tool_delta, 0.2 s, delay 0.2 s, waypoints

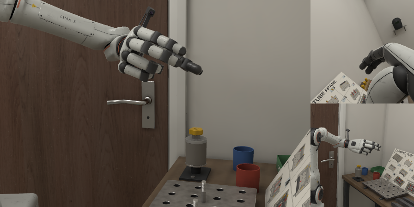R 63 68 859, 80 35 -49, -39 -31 -87, 100, tips 22 5 177, 33 128 178, 9 126 178, -14 57 94, -30 55 85. Camera 388, 0 18 98, 100 1 0

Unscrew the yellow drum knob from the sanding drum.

R495461494530492481467t500516500i500481500m500480500r500500499l500500500
